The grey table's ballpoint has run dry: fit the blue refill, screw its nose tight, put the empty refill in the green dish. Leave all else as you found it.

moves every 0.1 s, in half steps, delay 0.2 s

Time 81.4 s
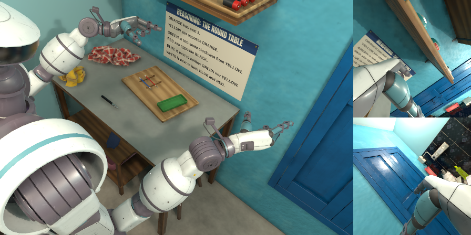C546 R593663409557508581580471447084t521486652i522625654m508555593e464747347 L489657516582510444444501417083t521514652i522375654m508446593e349718473

B497506490
B498506491
B498506492
B498505493
B499504494
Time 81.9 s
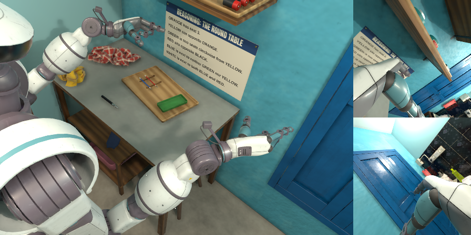C546 R592663404560508579578471444084t521486652i522625654m508555593e459747347 L492657515580510441441502420083t521514652i522375654m508446593e350718477

B499503496
B499502497
hold
hold
hold
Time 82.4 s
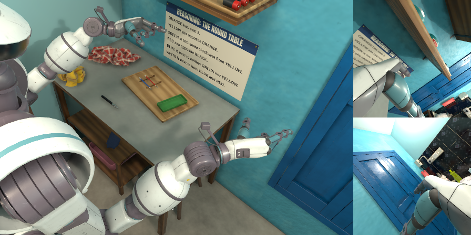C546 R591663402562508578576471442084t521486652i522625654m508555593e457747347 L493657514579510439439501421083t521514652i522375654m508446593e351718480

hold
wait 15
B501501494
B503504480
B506507462
B509509447
